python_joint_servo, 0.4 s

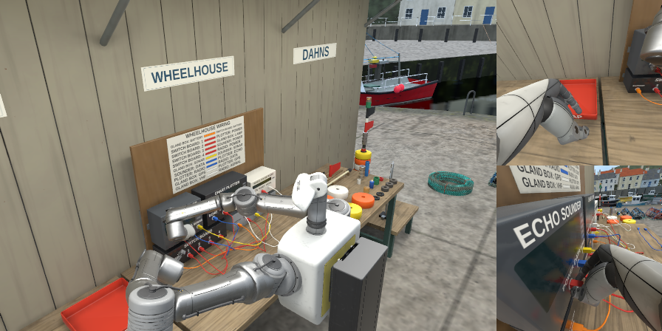R joints 97 2 -99 35 -115 90 -20, 791 33 182, 62 -3 -78, -5 -100 0, 4, tips 17 38 133, 17 67 136, 7 49 67, -11 47 60. L joints 109 106 -117 130 -117 40 -88, 500 345 251, 17 -39 -91, -91 -41 0, 16, tips 15 -28 134, 16 -74 135, 7 -47 80, -11 -44 71. Torso joints 783. Base. Camera -442 903 1168, 61 -69 -38, -76 -65 -3
right.servo_j([1.701, 0.035, -1.735, 0.602, -2.014, 1.567, -0.345])
right.gripper.move(0.004)
right.move_thumb(0.017, 0.038, 0.133)
right.move_index(0.017, 0.067, 0.136)
right.move_middle(0.007, 0.049, 0.067)
right.move_ring(-0.011, 0.047, 0.060)
left.servo_j([1.908, 1.851, -2.036, 2.264, -2.038, 0.706, -1.536])
left.gripper.move(0.016)
left.move_thumb(0.015, -0.028, 0.134)
left.move_index(0.016, -0.074, 0.135)
left.move_middle(0.007, -0.047, 0.080)
left.move_ring(-0.011, -0.044, 0.071)
torso.move(0.783)
base.move(0.000, 0.000, 0.000)

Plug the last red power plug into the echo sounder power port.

right.servo_j([1.719, 0.058, -1.733, 0.659, -2.005, 1.588, -0.321])
right.gripper.move(0.015)
right.move_thumb(0.015, 0.028, 0.134)
right.move_index(0.016, 0.074, 0.135)
right.move_middle(0.007, 0.048, 0.071)
right.move_ring(-0.011, 0.045, 0.065)
left.servo_j([1.910, 1.855, -2.035, 2.269, -2.039, 0.708, -1.536])
left.move_middle(0.007, -0.048, 0.080)
left.move_ring(-0.011, -0.044, 0.070)
